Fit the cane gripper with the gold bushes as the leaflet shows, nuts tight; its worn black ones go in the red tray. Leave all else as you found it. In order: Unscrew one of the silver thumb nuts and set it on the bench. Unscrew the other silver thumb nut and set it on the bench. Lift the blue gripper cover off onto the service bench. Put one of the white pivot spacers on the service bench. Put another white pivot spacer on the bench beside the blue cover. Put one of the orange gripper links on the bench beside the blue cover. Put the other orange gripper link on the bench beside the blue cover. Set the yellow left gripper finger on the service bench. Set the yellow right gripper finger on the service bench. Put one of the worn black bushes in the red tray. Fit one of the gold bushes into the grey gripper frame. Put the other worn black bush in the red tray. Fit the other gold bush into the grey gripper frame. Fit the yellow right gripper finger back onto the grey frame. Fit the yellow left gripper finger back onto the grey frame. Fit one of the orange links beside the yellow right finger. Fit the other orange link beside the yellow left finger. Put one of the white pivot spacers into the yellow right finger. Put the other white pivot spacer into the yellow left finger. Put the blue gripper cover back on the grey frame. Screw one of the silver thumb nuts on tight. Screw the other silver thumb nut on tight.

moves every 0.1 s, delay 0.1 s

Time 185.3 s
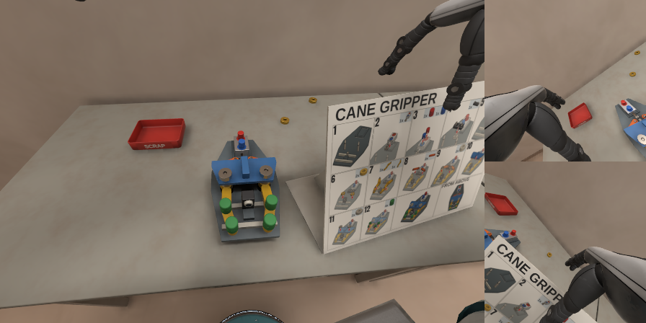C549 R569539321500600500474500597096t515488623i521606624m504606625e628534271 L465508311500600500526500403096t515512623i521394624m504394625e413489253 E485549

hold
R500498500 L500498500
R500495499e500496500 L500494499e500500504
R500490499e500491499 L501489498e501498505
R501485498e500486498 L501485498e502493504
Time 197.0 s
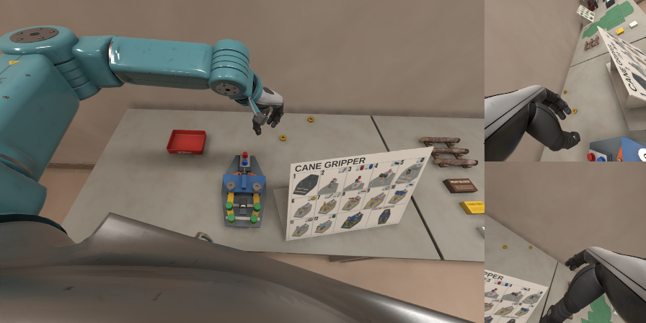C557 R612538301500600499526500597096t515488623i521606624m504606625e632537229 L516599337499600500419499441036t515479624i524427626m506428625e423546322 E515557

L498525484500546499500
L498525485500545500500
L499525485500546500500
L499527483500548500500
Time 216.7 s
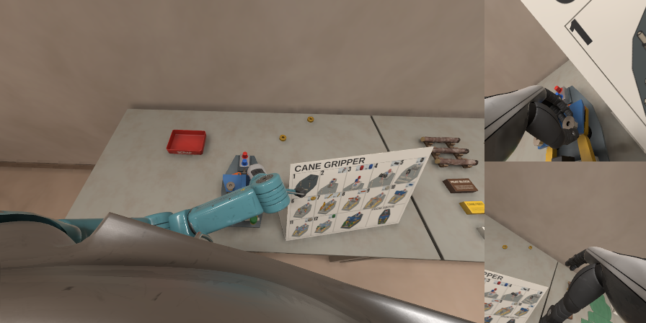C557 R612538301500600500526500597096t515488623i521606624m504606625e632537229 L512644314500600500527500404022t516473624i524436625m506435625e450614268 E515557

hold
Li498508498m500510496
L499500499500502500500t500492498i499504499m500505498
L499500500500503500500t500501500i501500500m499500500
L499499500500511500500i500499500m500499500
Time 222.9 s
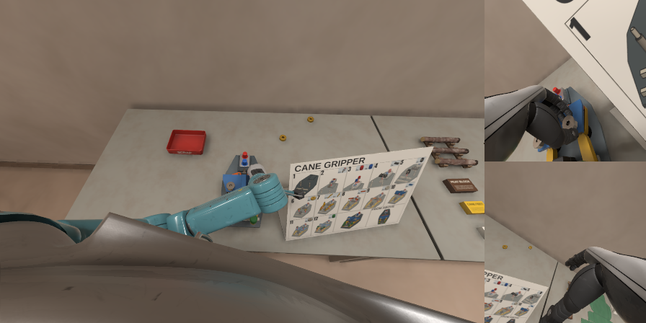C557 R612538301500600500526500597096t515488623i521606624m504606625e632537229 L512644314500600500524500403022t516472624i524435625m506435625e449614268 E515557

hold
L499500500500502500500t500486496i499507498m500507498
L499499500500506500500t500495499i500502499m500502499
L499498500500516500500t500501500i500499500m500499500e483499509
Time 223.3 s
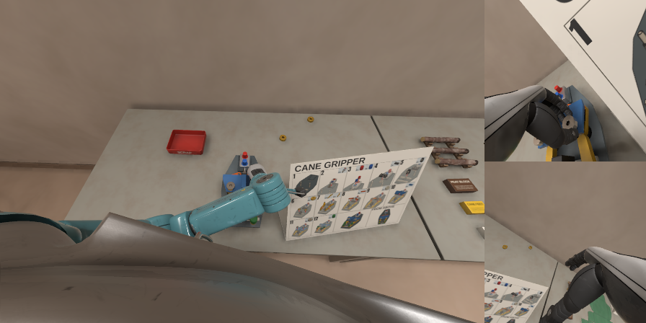C557 R612538301500600500526500597096t515488623i521606624m504606625e632537229 L512644314500600500526500403022t516473624i524435625m506435625e451614267 E515557

L500497500500527500500i500499500m500499500
L500495500500540500500t499502500i500499500m500498500
L500494500500550500500t499502500i500498500m500497500e453489527
L500495499500555500500t499503500i500496500m500496500e450482534
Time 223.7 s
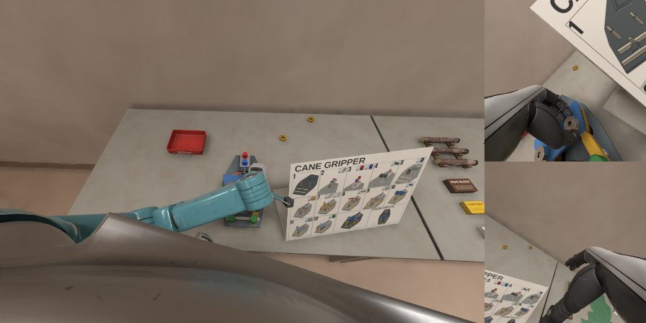C557 R612538301500600500526500597096t515488623i521606624m504606625e632537229 L512643314500600500483500402027t517475624i524433625m506433625e441614272 E515557

L501497499499557500500e453475537
L501498499499557500500m500497500
L500498499499557499500i500499500
L500499499499557499500i500499500
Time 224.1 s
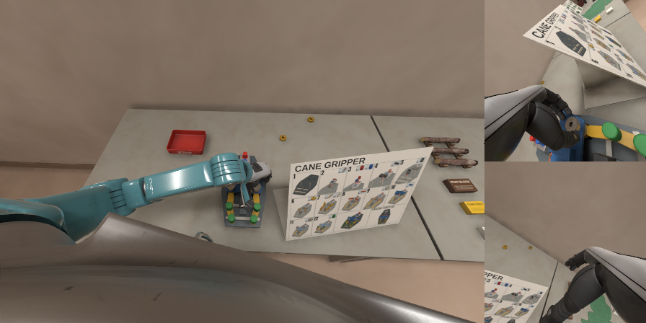C557 R612538301500600500526500597096t515488623i521606624m504606625e632537229 L512642314498600501417499444033t516478624i524429625m506429625e423604286 E515557

L500499500499557499500t499500500
L500499500499556499500
L500498501498556499500m501500500
L500498500498556499500
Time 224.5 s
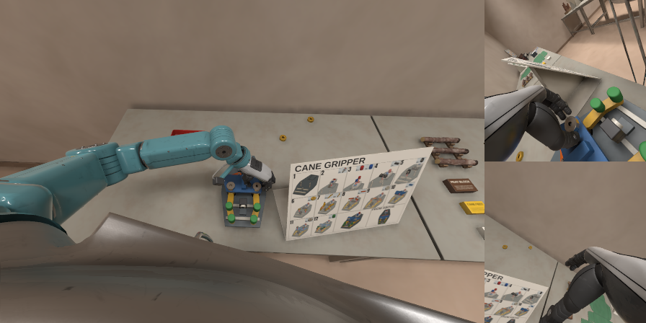C557 R612538301500600500526500597096t515488623i521606624m504606625e632537229 L512643314498600501401498511034t515478624i524429625m506428625e420590302 E515557

L501498500499557499500
L501500499499557499500
L501501500499556499500
L501503500499554500500
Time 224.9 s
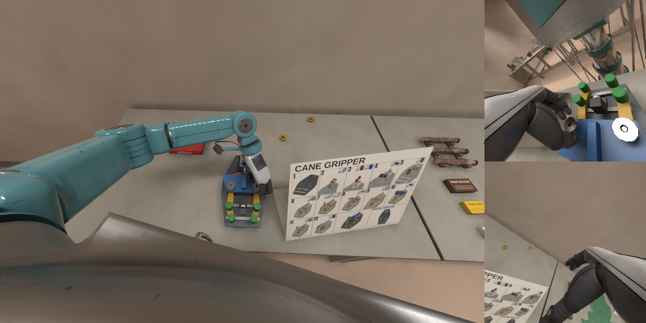C557 R612538301500600500526500597096t515488623i521606624m504606625e632537229 L512643314499600501448499586034t515478624i524429625m507429625e435584311 E515557

L501504500499552500500
L501503499500543500500
L501502500500532500500
L500502500500518500500
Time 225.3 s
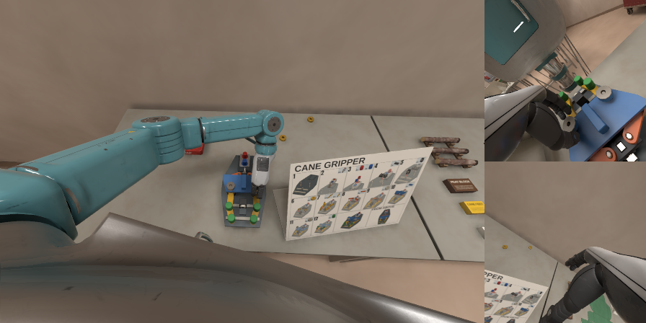C557 R612538301500600500526500597096t515488623i521606624m504606625e632537229 L512644314500600500513500599034t515478624i524429625m507429625e455580312 E515557

hold
hold
hold
Lt500495500i500505500m500505500
hold
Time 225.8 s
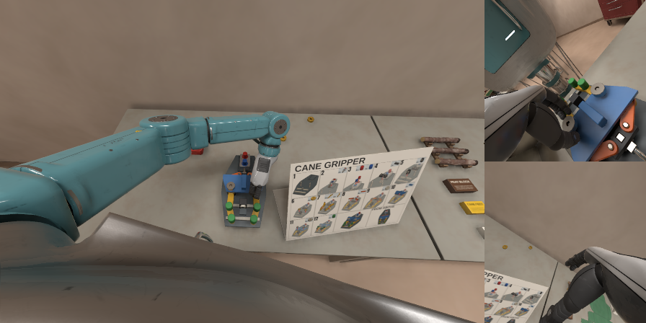C557 R612538301500600500526500597096t515488623i521606624m504606625e632537229 L512644314500600500523500597034t515478624i524429625m507429625e459579312 E515557

Li500505500m500505500
Lt500501500i500505500m500505500
Li500505500m500505500
Lt500498500i500501500m500501500
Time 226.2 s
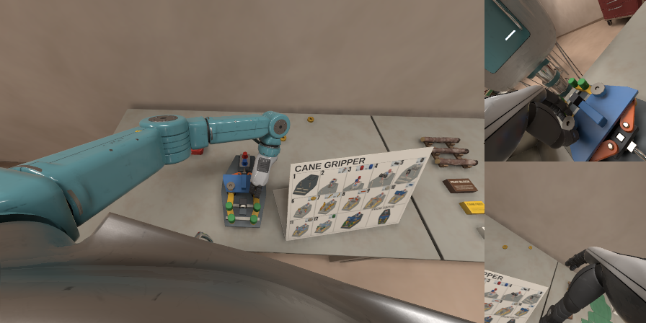C557 R612538301500600500526500597096t515488623i521606624m504606625e632537229 L512644314500600500523500597026t515475625i524434625m507434626e459579312 E515557

Lt501490498i499502499m499503498
Lt501482496i499505498m499506497
Lt502479494i499508497m499509496
Li499509497
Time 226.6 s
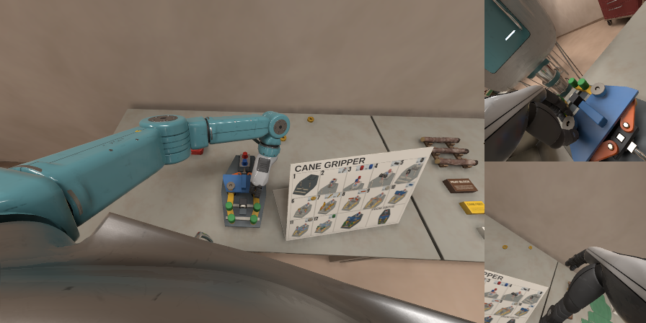C557 R612538301500600500526500597096t515488623i521606624m504606625e632537229 L512645314500600500523500597024t515474624i524435625m506435625e459580312 E515557

L500500500500494500500t501484495i499508498
L500500499500482500500t501487497i499506499m500507498
L500500499500468500500
L500500500500456500500e458510500
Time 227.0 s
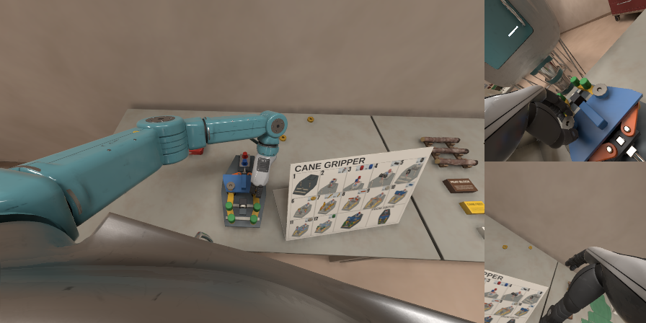C557 R612538301500600500526500597096t515488623i521606624m504606625e632537229 L512645314500600500512500599022t515473624i524436625m506435625e456580312 E515557

L500500500500448499500
L500500500500445499500t501484496i498507498m500508497
L500500500500445500500t502482495i498508498
L500500500500445500500t502480494i498509497m500509496
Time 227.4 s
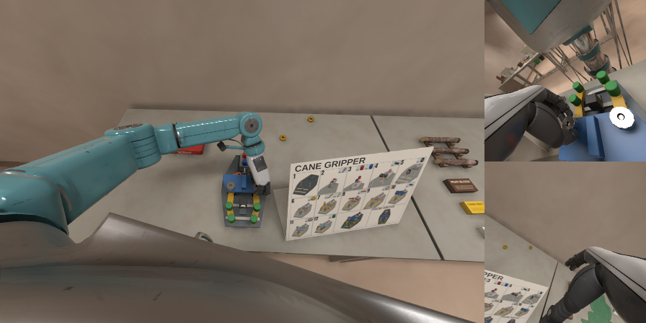C557 R612538301500600500526500597096t515488623i521606624m504606625e632537229 L512644314500600501444499583023t515473624i524436625m506435625e437585310 E515557

L500500501500445499500
L500500501500446499500
L499500500500446499500
L500500500500446499500
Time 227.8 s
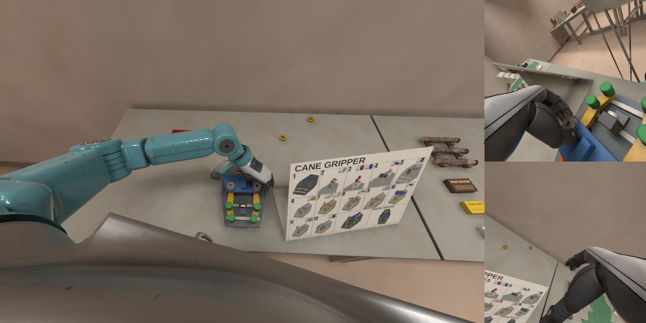C557 R612538301500600500526500597096t515488623i521606624m504606625e632537229 L512644314499600501402499518022t515473624i524436625m507435625e421590303 E515557

L500500500499445500500
L500500500500444500500
L500500500500443500500
L500500501500443500500
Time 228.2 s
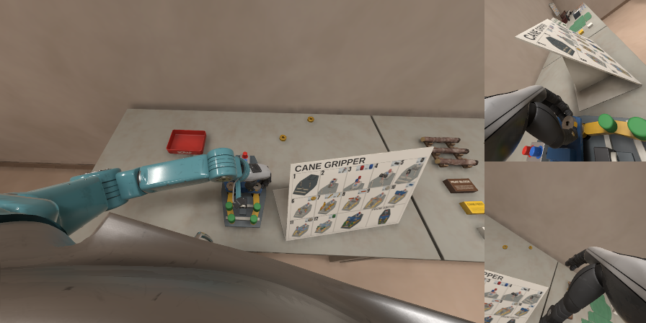C557 R612538301500600500526500597096t515488623i521606624m504606625e632537229 L512644314500600500418500443022t514472624i524436625m507435625e420602289 E515557

L500500501500444501500
L499500500500446501500e551517470
L499500500500452501500
L499500500500461502500
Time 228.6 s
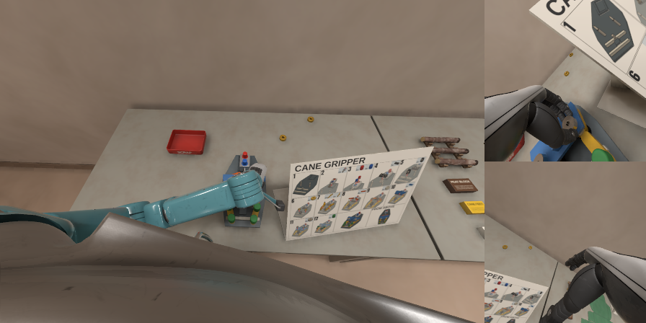C557 R612538301500600500526500597096t515488623i521606624m504606625e632537229 L512644314501600500475500403022t515472624i524436625m507435625e438613274 E515557

L499500499500474502500
L499500499500488501500
hold
hold
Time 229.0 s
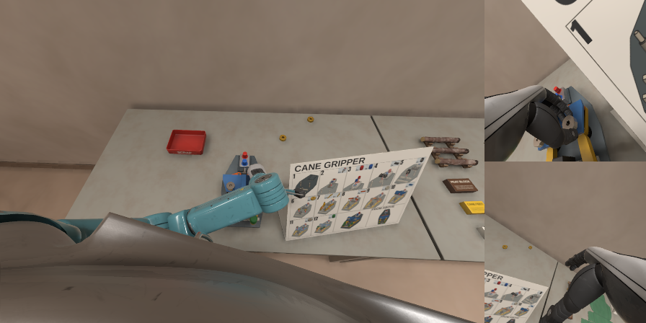C557 R612538301500600500526500597096t515488623i521606624m504606625e632537229 L512644314500600500524500403022t515472624i524436625m507435625e450614268 E515557

L500500500500500501500
hold
hold
L499500500500502500500t502485496i499508498m499508498
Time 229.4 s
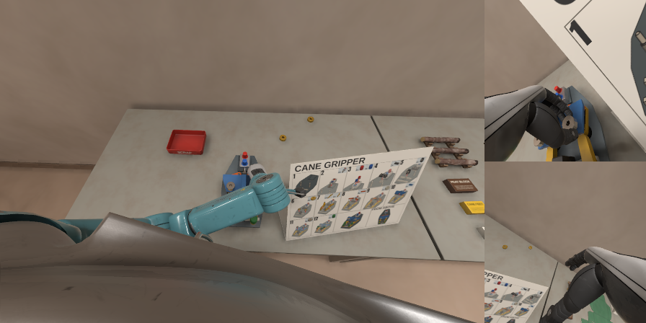C557 R612538301500600500526500597096t515488623i521606624m504606625e632537229 L512644314500600500525500403022t515472624i524436625m507435625e450614268 E515557

L499500500500506500500t501494499i500503499m500503499
L499498500500515500500t500501500i500499500m500499500
L500497500500527500500e472498514
L500495500500540500500t499501500i499498500m500498500
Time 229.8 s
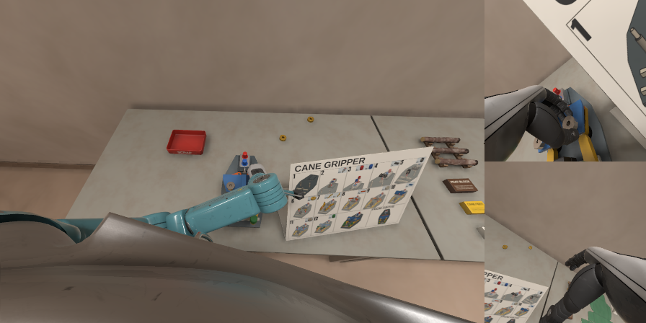C557 R612538301500600500526500597096t515488623i521606624m504606625e632537229 L512644314500600500516500401024t516474625i524435625m507435625e447614269 E515557

L500494499500549500500t499501500i500498500m500497500
L500495499499554500500t499504500i500495500m500495500e451481532
L500497499499556500500e454474538
L500499499499557500500t500502500i500497500
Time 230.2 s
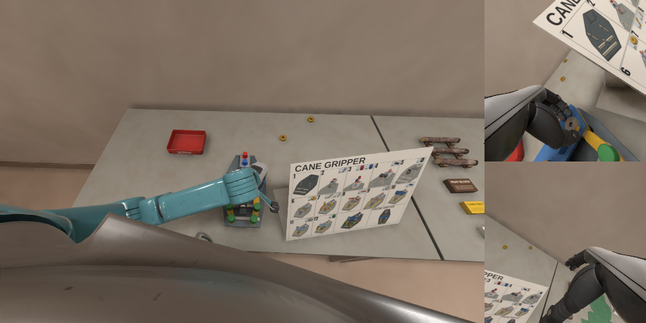C557 R612538301500600500526500597096t515488623i521606624m504606625e632537229 L512642314500600501453500412030t516476625i524432625m507431625e430610279 E515557

L500500499499557500500m500499500
L500499500499557499500i500499500
L500499500499556499500
L500499500499556499500
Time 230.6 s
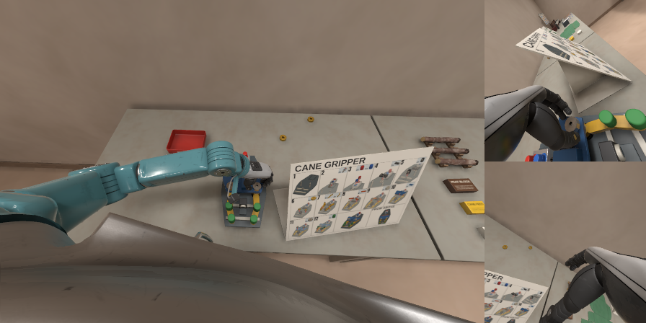C557 R612538301500600500526500597096t515488623i521606624m504606625e632537229 L512642314499600501404499473035t515478625i524429625m507429625e418596296 E515557

L500499500499556499500
L500498500499556499500
L501498500499556499500
L501499500499556500500
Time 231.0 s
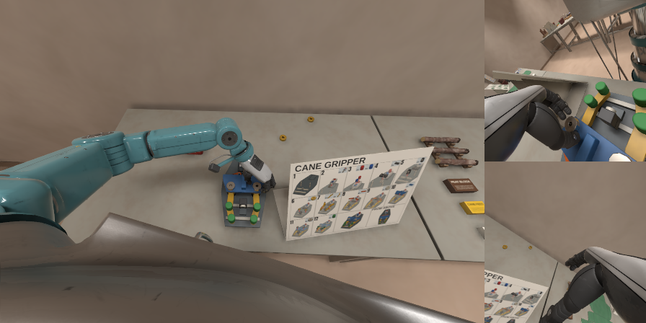C557 R612538301500600500526500597096t515488623i521606624m504606625e632537229 L512642314499600501409499542035t515478625i524428625m507428625e426586308 E515557

L501501499499556500500
L501503499499555500500
L501504499499552500500
L500504500500543500500
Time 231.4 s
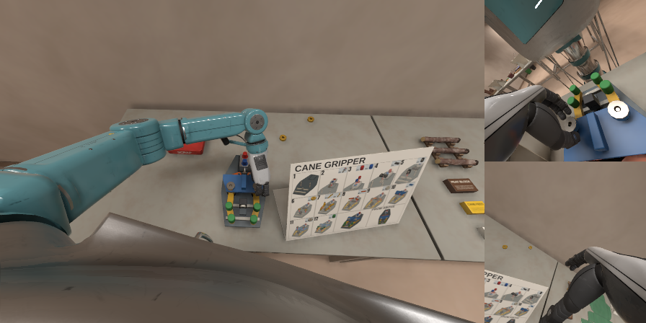C557 R612538301500600500526500597096t515488623i521606624m504606625e632537229 L512643314500600501476499597035t515478625i524428625m507428625e446582313 E515557

L500503500500532500500
L500502500500518500500
hold
hold
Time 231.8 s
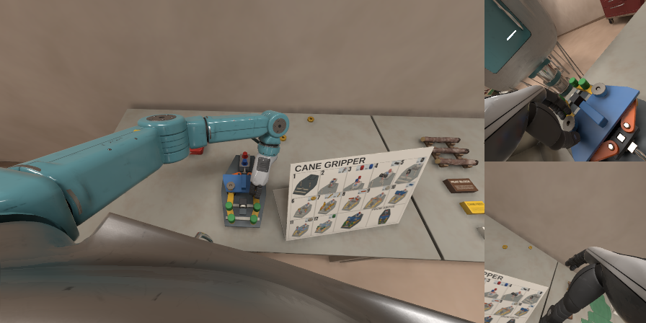C557 R612538301500600500526500597096t515488623i521606624m504606625e632537229 L512644314501600500522500598035t515478625i524428625m507428625e459579312 E515557

hold
Lt500494500i500505500m500505500
hold
Lt500494500i500505500m500505500
Lt499500500i500505500m500505500
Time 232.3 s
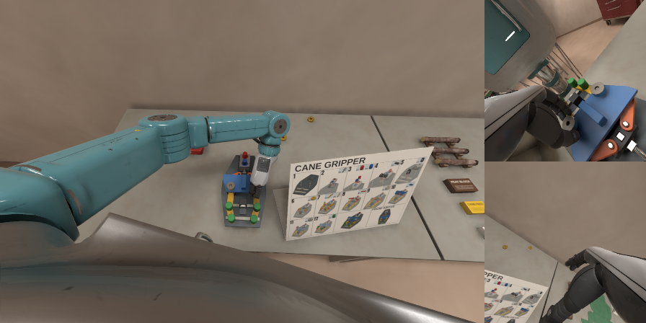C557 R612538301500600500526500597096t515488623i521606624m504606625e632537229 L512644314500600500524500597028t516475625i524432625m507432625e459579312 E515557

Li500505500m500501500
Lt500495499i500502499m500502499
L500500500t501486497i499504499m500505498
Lt502480495i499507498m499508497
L500500500500493500500t501484496i499506499m499506498
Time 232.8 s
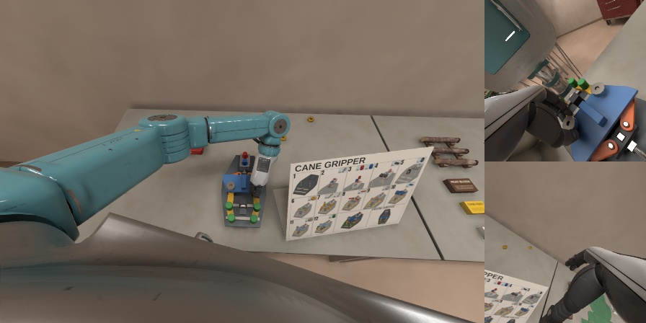C557 R612538301500600500526500597096t515488623i521606624m504606625e632537229 L512644314500600500524500597025t515474625i524435625m507434625e459579312 E515557

L500500499500482500500i499506498
L500500499500468500500t501486496
L500500499500456500500t501485496i499507498m500507498e460509500
L500500499500448500500t502483495m500507497
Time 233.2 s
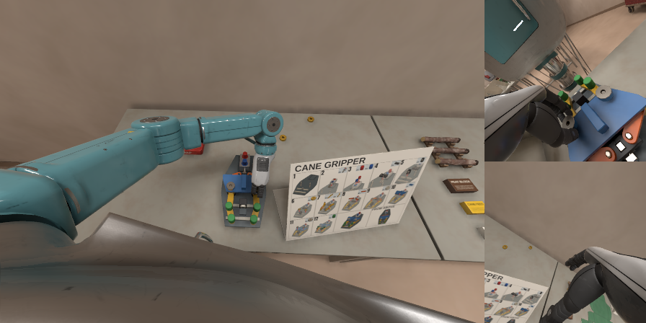C557 R612538301500600500526500597096t515488623i521606624m504606625e632537229 L512644314500600501499499600023t515473625i524435625m506435625e453581312 E515557

L500500500500445500500t502482495i498508498m500508497
L500500500499444499500t502480493i498509497
L500500500500444499500t502480494
L500500500500445500500m500509497
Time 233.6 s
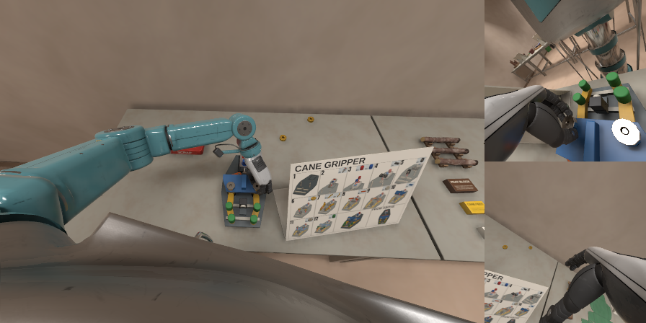C557 R612538301500600500526500597096t515488623i521606624m504606625e632537229 L512644314499600501429499570022t515472624i524435625m506435625e432586309 E515557

L500499500500446499500
L500500500500447499500
L500500500500446499500
L500500500500444500500
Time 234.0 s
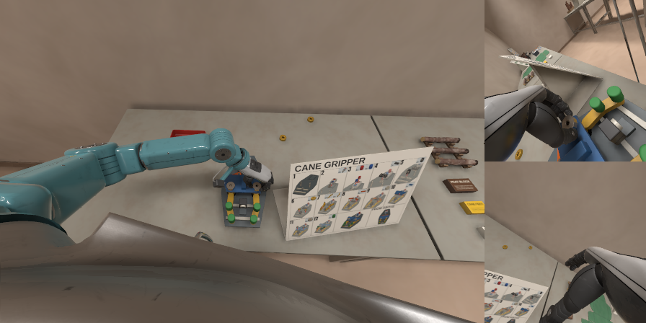C557 R612538301500600500526500597096t515488623i521606624m504606625e632537229 L512644314499600501400499499022t515472624i524435625m506435625e418591301 E515557

L501500500500444500500
L500500500500444500500
L500500501500443500500
L500500501500443501500
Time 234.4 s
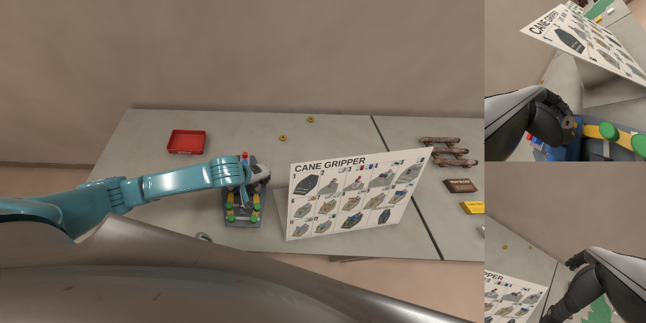C557 R612538301500600500526500597096t515488623i521606624m504606625e632537229 L512644314500600500431500428022t514472624i524435625m506434625e423605285 E515557

L500500501500445501500e551518471
L500500500500451501500
L500499500500461501500
L499500500500474502500
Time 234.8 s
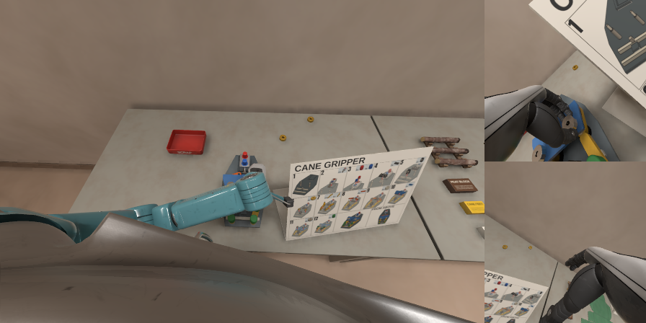C557 R612538301500600500526500597096t515488623i521606624m504606625e632537229 L512644314501600500501500400022t515472624i524435625m506435625e442613272 E515557

L499500500500487501500t504480494m500509496
L499499500500496501500
hold
hold
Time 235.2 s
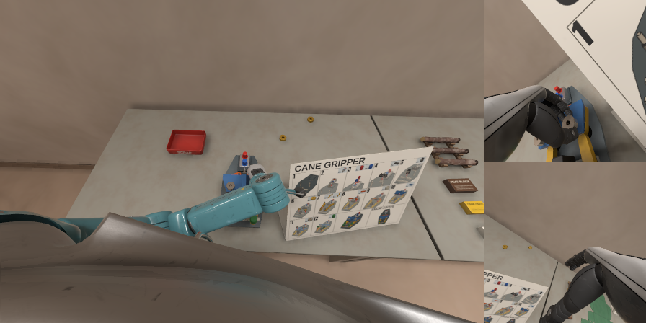C557 R612538301500600500526500597096t515488623i521606624m504606625e632537229 L512644314500600500525500403022t516472624i524435625m506435625e450614269 E515557

L500500500500502500500t501484495i499507498m500507497
L500499500500505500500t500494498i499503499m500503499
L500498500500515500500t500501500i500499500m500499500
L500496500500527500500t500501500i500499500m500499500e473497514
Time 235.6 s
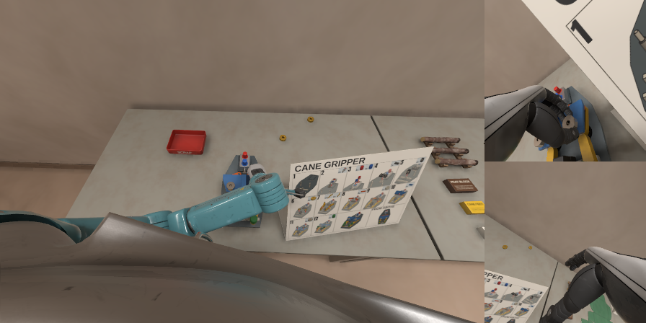C557 R612538301500600500526500597096t515488623i521606624m504606625e632537229 L512644314500600500522500402023t517473624i524435625m507435625e449614270 E515557

L500494500500540500500t500501500i500498500m500498500e460493522
L500494499500549500500t500501500i500498500m500498500e453487528
L500496499499555500500t499505500i500495500m500495500
L500498499499557500500t499504500i500496500
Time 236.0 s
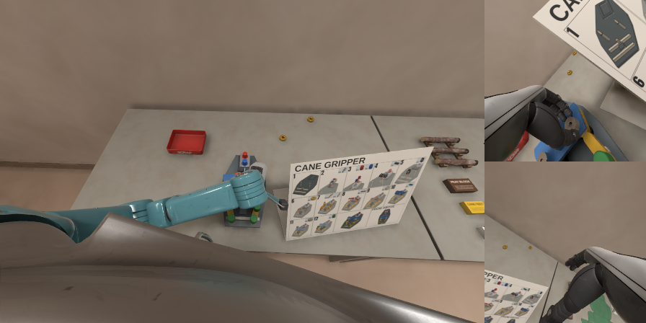C557 R612538301500600500526500597096t515488623i521606624m504606625e632537229 L512642314500600501479501402027t517475625i524433625m507433625e434611278 E515557

L500499500499557500500
L500500500499557499500t499500500
L499500500499557499500
L499499501499556499500
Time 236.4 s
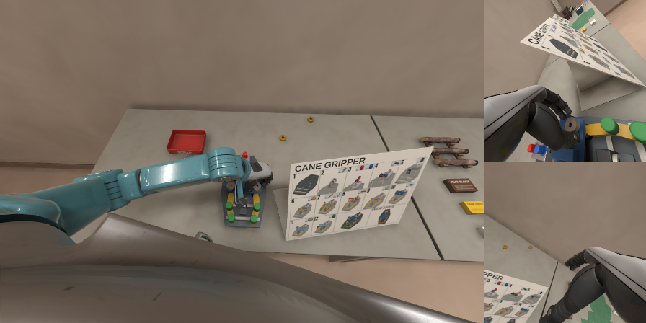C557 R612538301500600500526500597096t515488623i521606624m504606625e632537229 L512642314499600501409499458035t516479625i524429625m507428625e419599293 E515557

L500499501499555500500
L500499501499554500500
L501499500498555500500
L501500500498556500500
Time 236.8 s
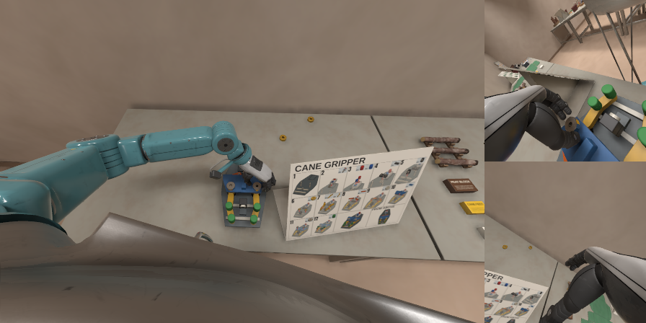C557 R612538301500600500526500597096t515488623i521606624m504606625e632537229 L512642314499600502407499536035t515478625i524428625m507428625e422587306 E515557

L501500500499557500500
L501501499499557500500
L501503499499556501500
L500505499500553501500
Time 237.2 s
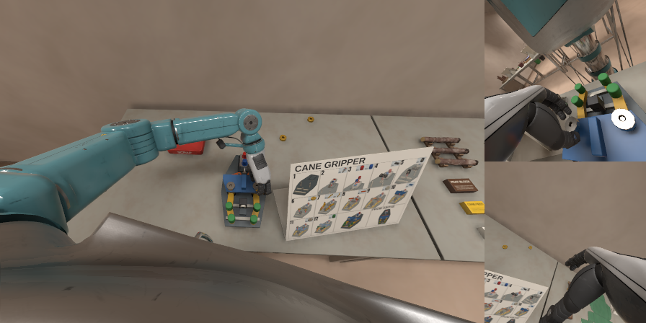C557 R612538301500600500526500597096t515488623i521606624m504606625e632537229 L512642314500600501462500592035t515478625i524428625m507428625e442582312 E515557

L500504500500545501500
L500503500500534501500
L500502500500520501500
hold
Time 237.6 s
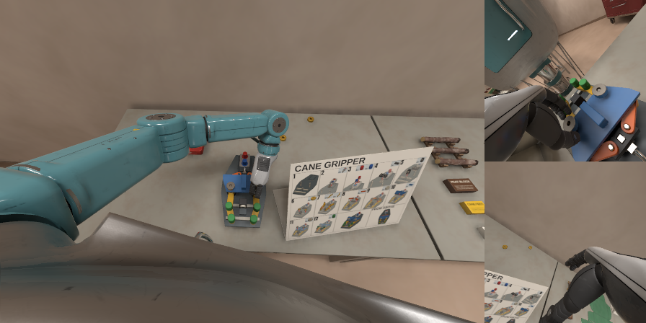C557 R612538301500600500526500597096t515488623i521606624m504606625e632537229 L512643314500600500521500598035t515478625i524428625m507428625e459579312 E515557

L500500500
hold
hold
Lt500494500i500505500m500505500
hold
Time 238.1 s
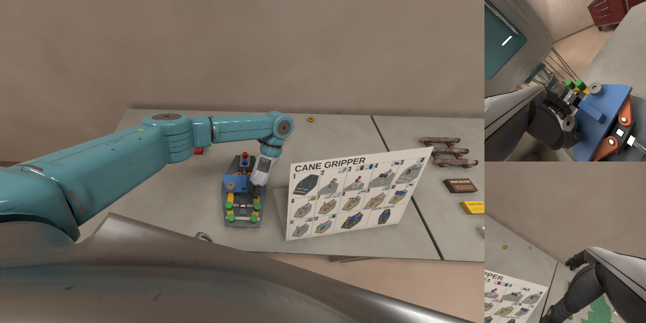C557 R612538301500600500526500597096t515488623i521606624m504606625e632537229 L512644314500600500532500595035t515478625i524428625m507428625e461578312 E515557

Lt500494500i500505500m500505500
Lt500500499i500505500m500505500
Li500505500m500502500
Lt500496499i500501500
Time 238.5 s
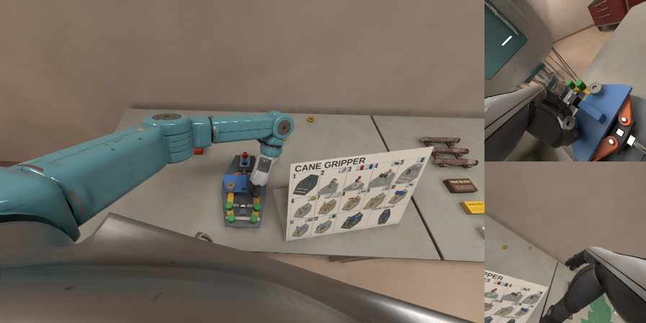C557 R612538301500600500526500597096t515488623i521606624m504606625e632537229 L512644314499600500532500595026t515475625i524435626m507434626e461578312 E515557

Lt501487498i499503499m500504498
Lt501480496i499506498m499507497
L500500500500494500500t501481495i499507498m499508497
L500500499500482500500t501481495i499508498m499509497
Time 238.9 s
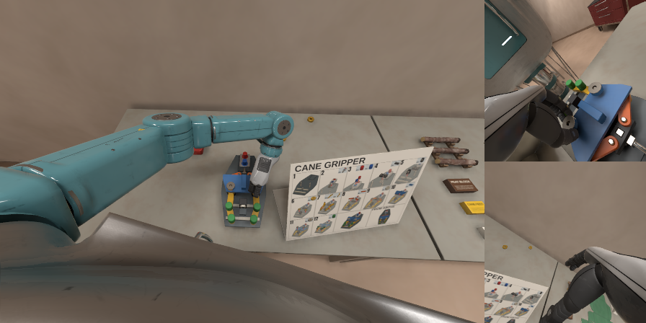C557 R612538301500600500526500597096t515488623i521606624m504606625e632537229 L512644314499600500531500595023t515473624i524435625m506434625e461578312 E515557

L500500499500467499500e471506503
L500501499500454499500t502479494i498509497m500510496
L500500499500446500500
L500500499500443500500
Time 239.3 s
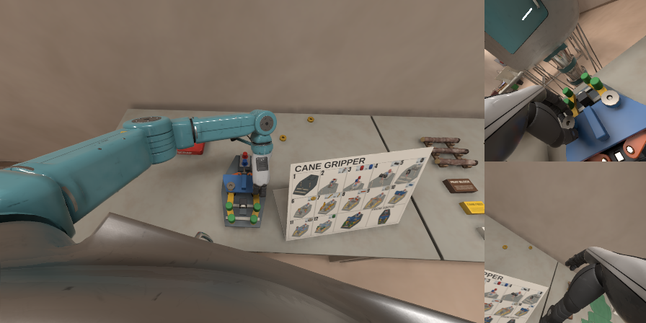C557 R612538301500600500526500597096t515488623i521606624m504606625e632537229 L512644314500600501489499599022t515472625i524436625m506435625e450581313 E515557

L500501500500442499500
L500500500499442499500e449509486
L500500500499442499500
L500501499499443499500e466519474
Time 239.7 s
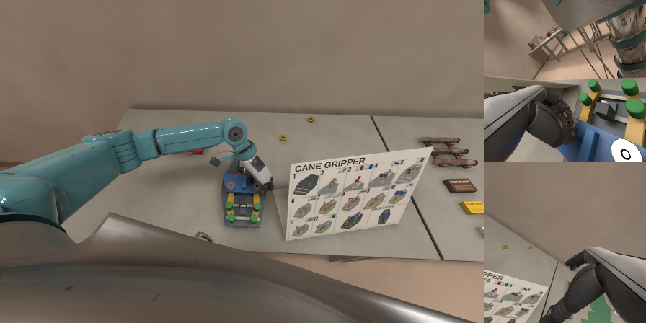C557 R612538301500600500526500597096t515488623i521606624m504606625e632537229 L512644314499600501419499558022t515472625i524436625m506435625e428586308 E515557

L500500499500444499500e477528466
L500500499500445500500
L500500500500444500500
L500501500500443500500
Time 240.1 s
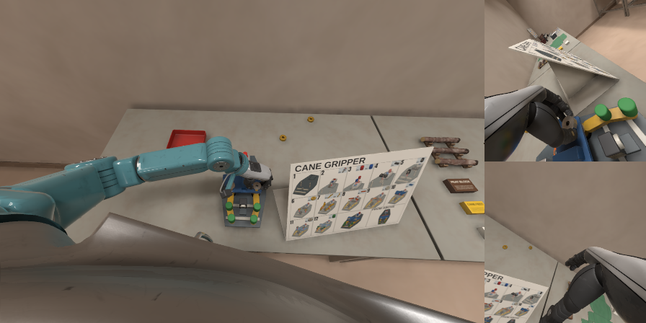C557 R612538301500600500526500597096t515488623i521606624m504606625e632537229 L512644314500600500404500471022t514472624i524436625m506434625e418595296 E515557

L500501501500441500500
L500500501500441500500t504480494i498509497
L500500500500441501500e549524465
L500501500500442501500
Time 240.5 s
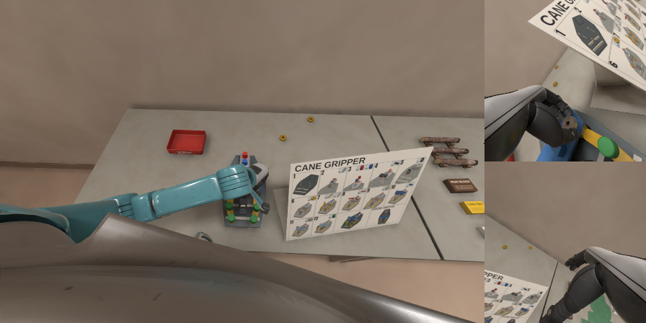C557 R612538301500600500526500597096t515488623i521606624m504606625e632537229 L512644314501600499458500409022t515472625i524435625m506435625e428609279 E515557

L500500500501446502500e554509478
L500498500500456502500e548504480
L500497500500469502500
L500498499500484501500
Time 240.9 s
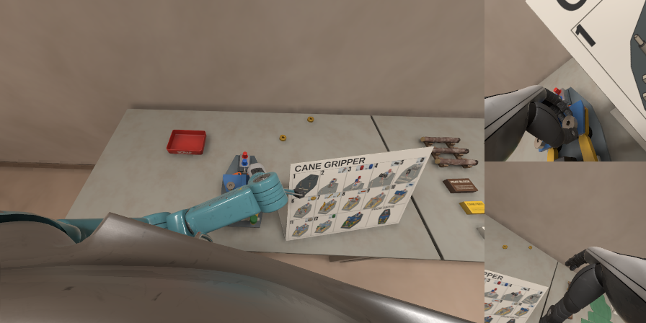C557 R612538301500600500526500597096t515488623i521606624m504606625e632537229 L512643314501600500521500402022t515472625i524435625m506435625e449614269 E515557

hold
hold
hold
L500490500
